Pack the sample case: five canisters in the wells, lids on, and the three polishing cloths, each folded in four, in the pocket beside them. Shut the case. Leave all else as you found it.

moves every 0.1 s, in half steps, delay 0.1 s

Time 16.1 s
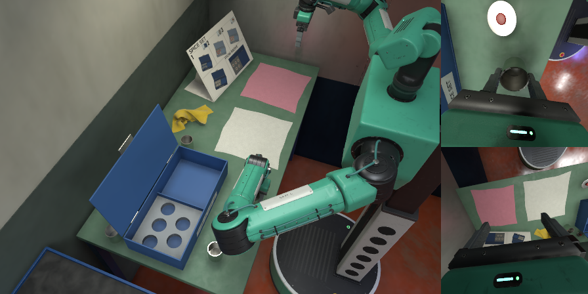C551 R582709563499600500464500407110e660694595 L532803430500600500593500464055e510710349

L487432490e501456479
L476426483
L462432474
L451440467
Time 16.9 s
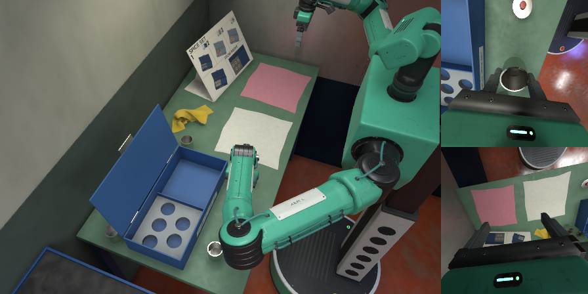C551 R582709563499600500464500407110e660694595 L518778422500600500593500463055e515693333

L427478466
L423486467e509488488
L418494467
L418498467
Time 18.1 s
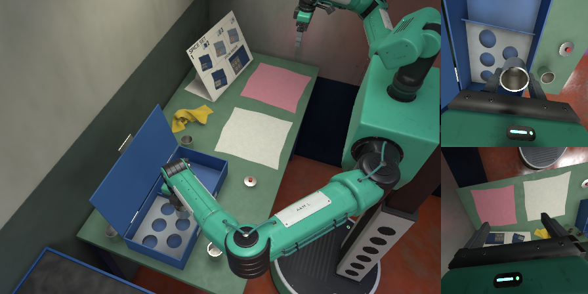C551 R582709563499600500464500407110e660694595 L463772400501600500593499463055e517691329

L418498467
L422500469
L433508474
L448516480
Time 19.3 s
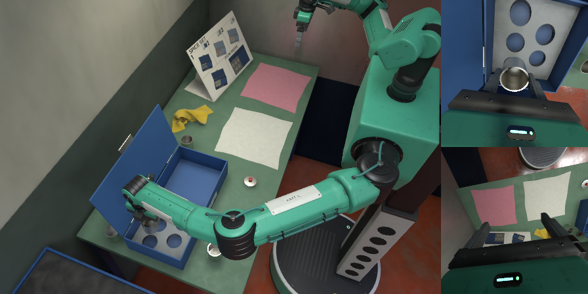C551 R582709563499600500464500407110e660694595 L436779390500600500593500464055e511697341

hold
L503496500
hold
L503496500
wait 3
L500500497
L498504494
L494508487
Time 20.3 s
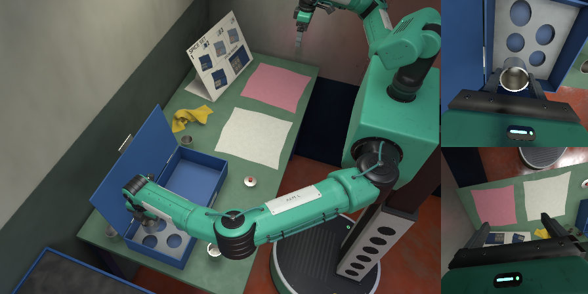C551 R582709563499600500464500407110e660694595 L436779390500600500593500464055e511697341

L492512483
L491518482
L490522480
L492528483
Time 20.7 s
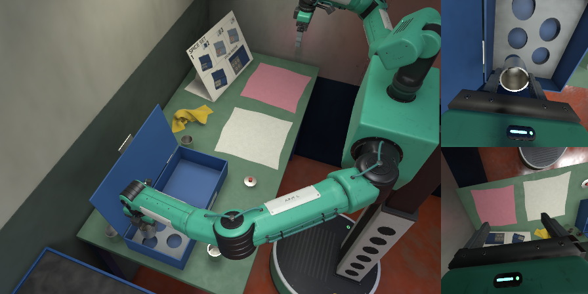C551 R582709563499600500464500407110e660694595 L434782387500600500593500464055e511699342

L496530488
L501534494
L502534499
L502532499
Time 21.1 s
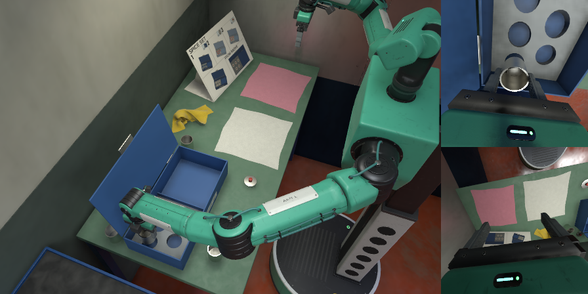C551 R582709563499600500464500407110e660694595 L433790385500600500593500464055e511703344

L502524499
L502516499
L503510498
hold
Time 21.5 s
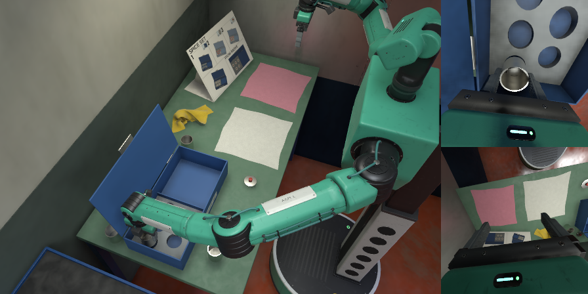C551 R582709563499600500464500407110e660694595 L432796385500600500593500464055e510706346

L503498500
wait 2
L502500499
L502504499
L502508499
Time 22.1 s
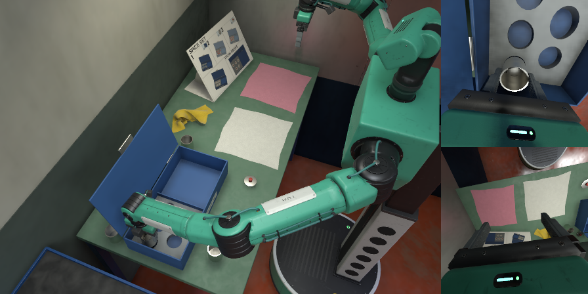C551 R582709563499600500464500407110e660694595 L432797385500600500593500464055e510707346

L502510499
L503512498
L503514498
L504514499
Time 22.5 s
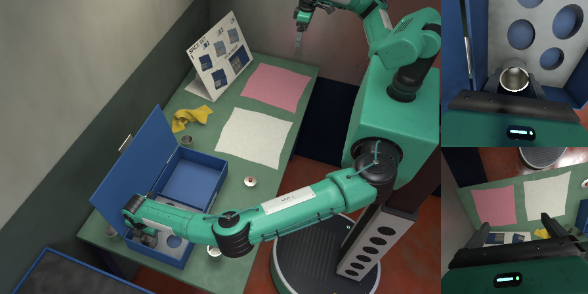C551 R582709563499600500464500407110e660694595 L432799385500600500593500464055e510708347

L503514500
L502512499
L502512499
L502510499
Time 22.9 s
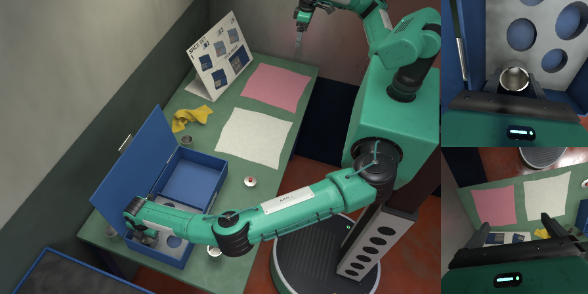C551 R582709563499600500464500407110e660694595 L432803384500600500593500464055e510710348

L503506500
hold
hold
L502504499500500500517
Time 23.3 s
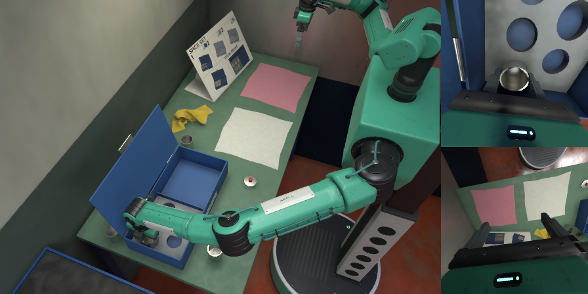C551 R582709563499600500464500407110e660694595 L432804385500600500593500464055e510711349

hold
hold
hold
hold
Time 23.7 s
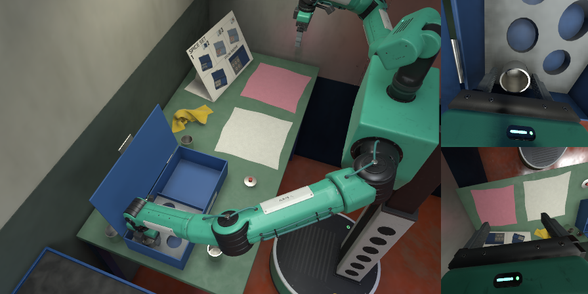C551 R582709563499600500464500407110e660694595 L432805385500600500593500464072e510712349

hold
L504496499
hold
L502498499
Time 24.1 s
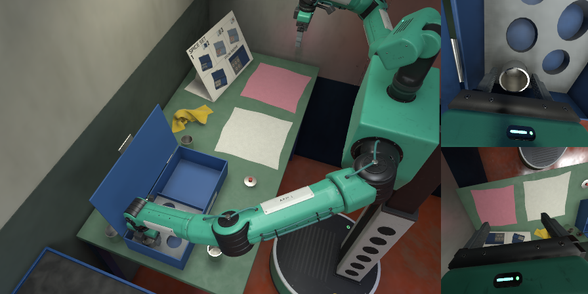C551 R582709563499600500464500407110e660694595 L432804385500600500593500464072e510712349

L502496499
L503488500
L502476499
L502458499
L503440498500500500513
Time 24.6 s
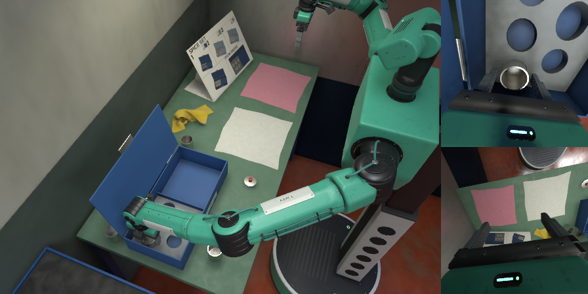C551 R582709563499600500464500407110e660694595 L432803385500600500593500464072e510710348

L504426499e502460483
L509420498e502456480
L522428498e509460470
Re496500498 L536444494e515468460
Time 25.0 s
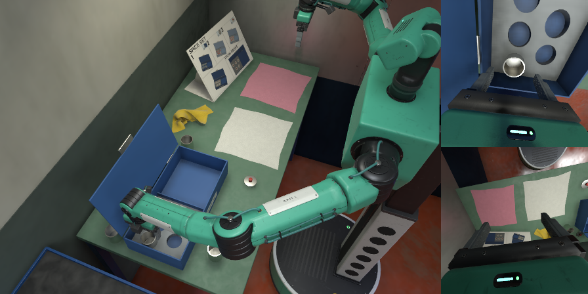C551 R582709563499600500464500407110e660694595 L433787385500600500593500464085e511701343

L557464491e523476449
Re496498501 L574480490e528480445
L585494489e534486440
L588496492e532488447
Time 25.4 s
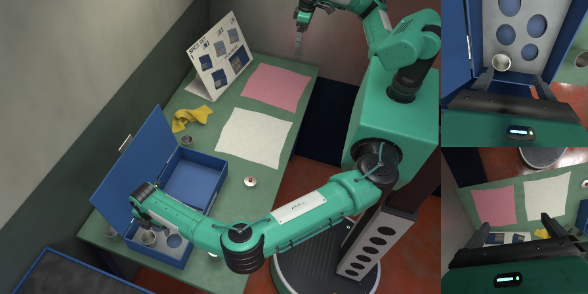C551 R582709563499600500464500407110e660695595 L445779383499600499593500464085e516695331

L591502489
L591498489
L591498489
L591500489
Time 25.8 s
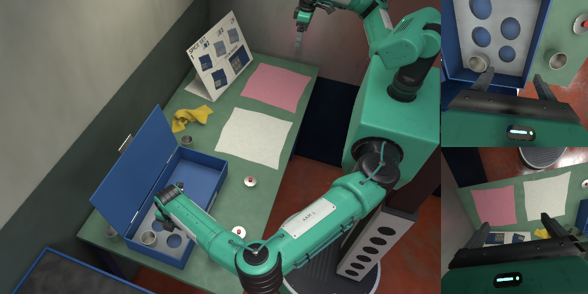C551 R582709563499600500464500407110e660694595 L464779381499600500593501464085e525693318

L584506487
L579512487
L567522485
L558530483
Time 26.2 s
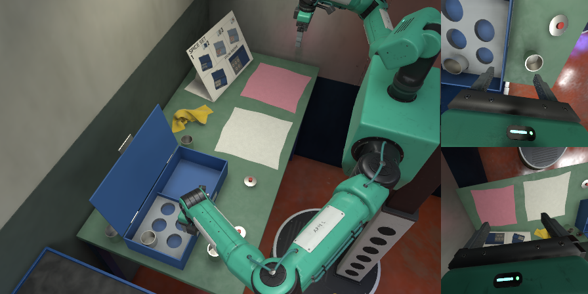C551 R582709563499600500464500407110e660694595 L482780379499600500593501464085e534694308

L550532483e516502485
L540528486
L528520491
L517512492
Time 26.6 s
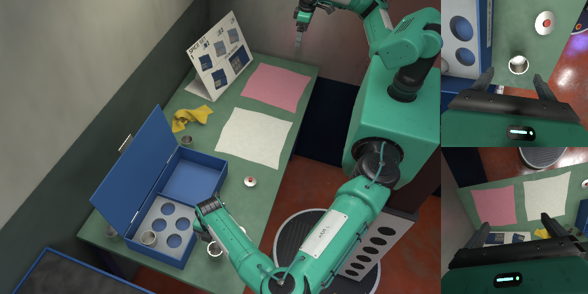C551 R582709563499600500464500407110e660694595 L492787376499600500593500464085e538695304

L509504495
hold
hold
hold
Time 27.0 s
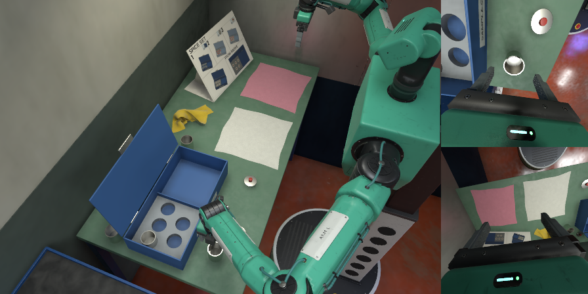C551 R582709563499600500464500407110e660694595 L495789374500600500593500464085e539695303

L502504499
L502512499
L502522499
L500530500
L500540500
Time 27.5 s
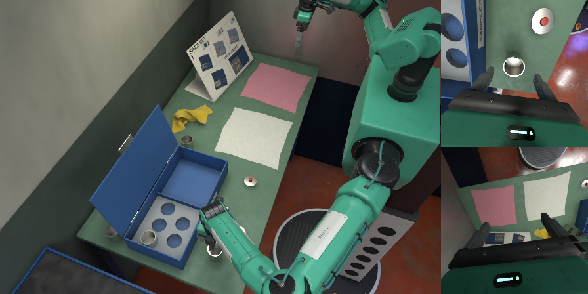C551 R582709563499600500464500407110e660694595 L495792374500600500593500464085e538696304

L501546502
L503542500
L502536499
L502524499
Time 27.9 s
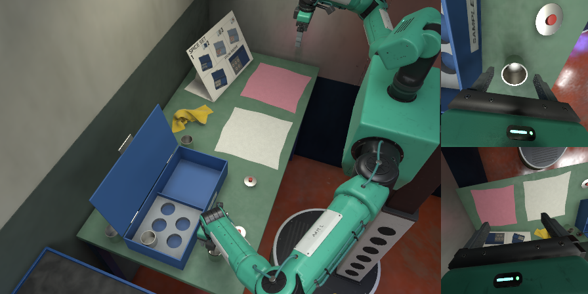C551 R582709563499600500464500407110e660694595 L494800375500600499593500464085e536699306

L502514499
L502506499
hold
hold
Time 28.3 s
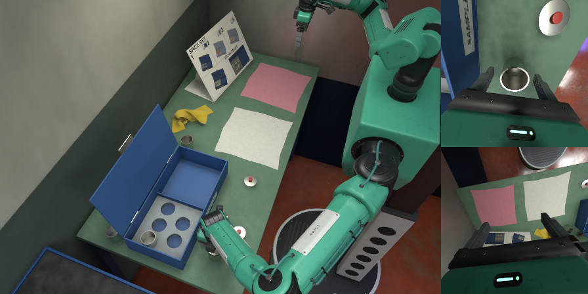C551 R582709563499600500464500407110e660694595 L494805375500600499593500464085e534701308

hold
L502498499500500500493
hold
L503498500500500500493
L503498500500500500493
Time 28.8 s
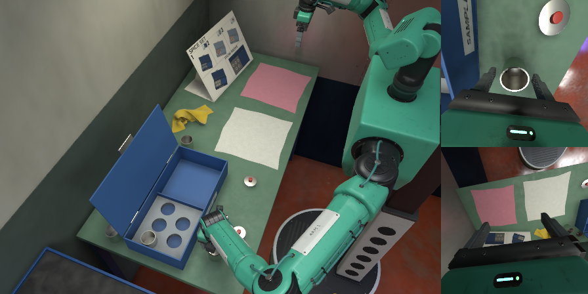C551 R582709563499600500464500407110e660694595 L494805375500600499593500464078e535701307

L502498499500500500493
L502498499500500500493
L502498499500500500493
L502498499501500502493
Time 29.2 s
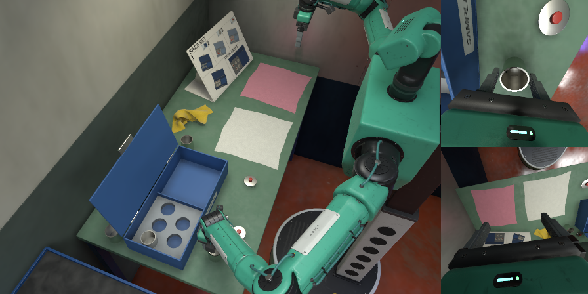C551 R582709563499600500464500407110e660694595 L494805375500600499593500464064e534701308

L502498499501500502493
L503498500500500500493
hold
hold
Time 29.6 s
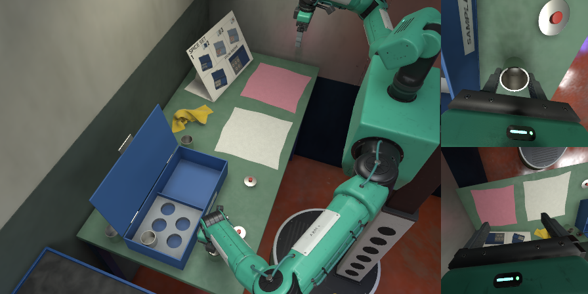C551 R582709563499600500464500407110e660694595 L494805375499600500593500464056e535701307

L502498499500500500493
L502498499500500500504
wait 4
L502488499
L502472499
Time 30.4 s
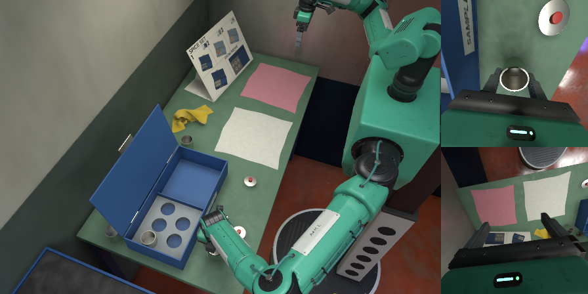C551 R582709563499600500464500407110e660694595 L494805375500600500593500464055e535701307

L500448500
L501430502e511478489
L503420500e514476486
L502416499e516476485
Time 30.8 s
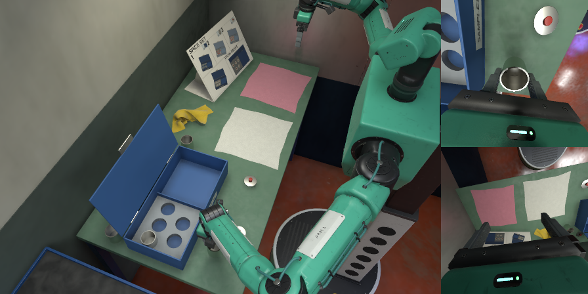C551 R582709563499600500464500407110e660694595 L494795375500600500593500464055e537697305

L496418501
L488426504
L469446509
L450468514
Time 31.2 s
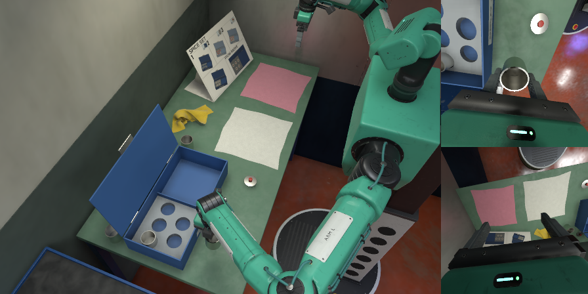C551 R582709563499600500464500407110e660694595 L492777375500600500593500463055e541693301

L431484519
L423494522
L420498522
L420498522e452496553
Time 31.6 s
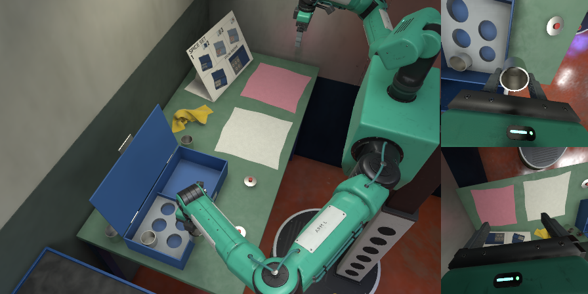C551 R582709563499600500464500407110e660694596 L479774379500600500593499464055e533692309

L422498521e454496554
L426500520e456502555
L442512517e464506548
L459524512
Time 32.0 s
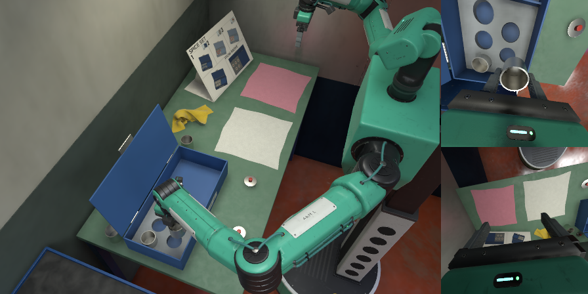C551 R582709563499600500464500407110e660694595 L460774384500600500593500464055e523692320

L478538505
L494544499
L502548499
L503550500
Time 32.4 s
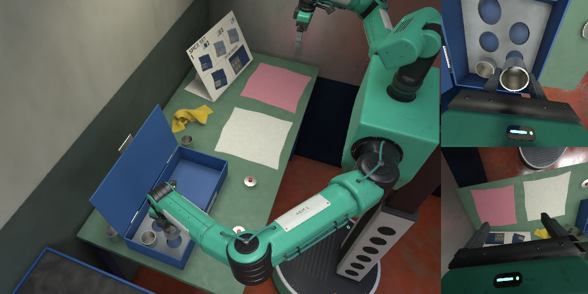C551 R582709563499600500464500407110e660694595 L455783386500600500593500464055e519695326

L503550500
L502544499
L502530499
L503518500
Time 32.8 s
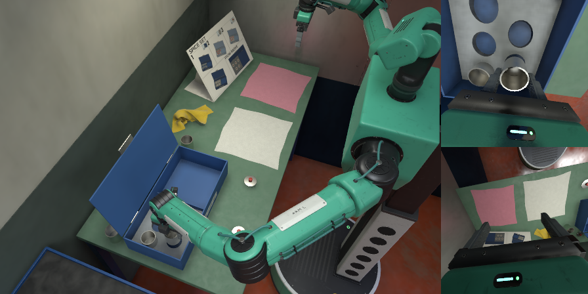C551 R582709563499600500464500407110e660694595 L455793386500600500593500464055e518700328

L502508499
hold
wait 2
L504500499
L504504499
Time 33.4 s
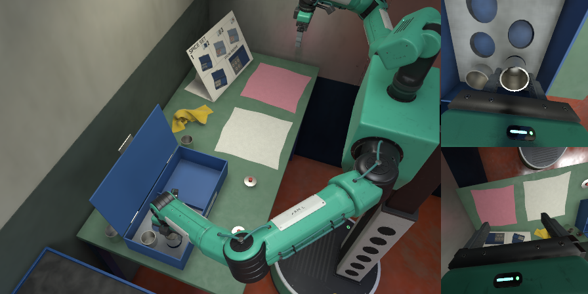C551 R582709563499600500464500407110e660694595 L455796386500600500593500464055e518701329

L503510498
L502514499
L502516499
L502516499
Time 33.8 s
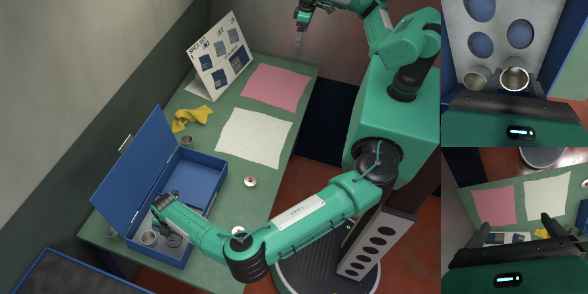C551 R582709563499600500464500407110e660694595 L455798386500600500593500464055e517702330

L502514499
L503514500
L503512500
L502508499
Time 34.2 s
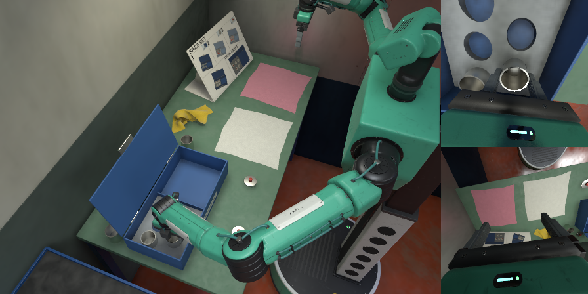C551 R582709563499600500464500407110e660694595 L455802386500600500593500464055e517704331

L502502499
hold
hold
L503498500500500500517
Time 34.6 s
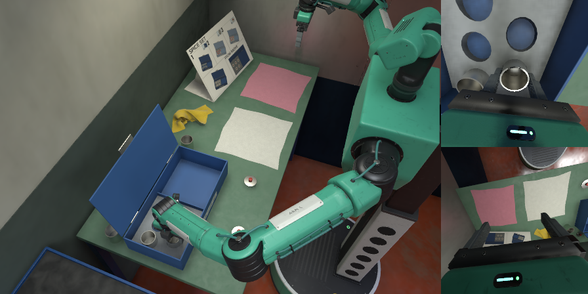C551 R582709563499600500464500407110e660694595 L455804386500600500593500464055e517705331

hold
hold
L502498499
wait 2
L502488499
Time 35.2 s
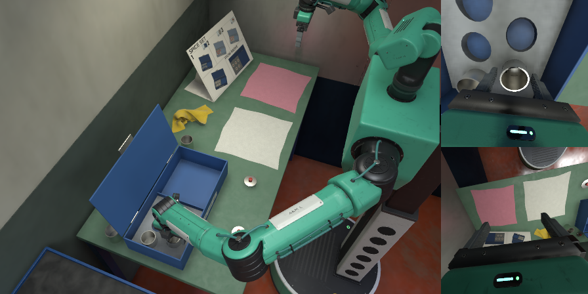C551 R582709563499600500464500407110e660694595 L455804386500600500593500464072e517705331

L502474499e500484497
L502454499e499474496
L502440499500500500508
L503424500
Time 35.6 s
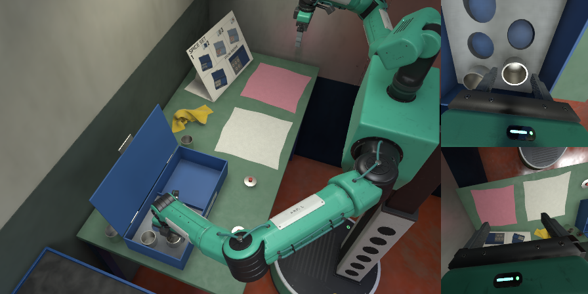C551 R582709563499600500464500407110e660694595 L455798386500600500593500464072e517702330

L505416506
L513424520
L522440538
L533460561
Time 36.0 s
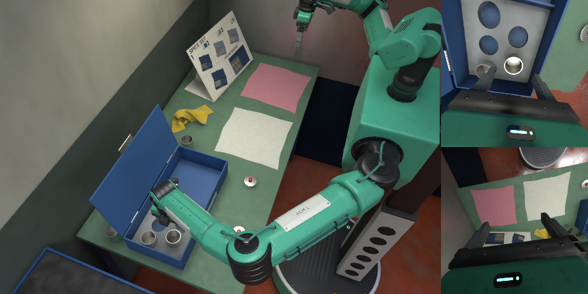C551 R582709563499600500464500407110e660694595 L457781389500600500593500464080e519695326

L540472580
L546482591e474490541
L550484596e474486551
L551486594
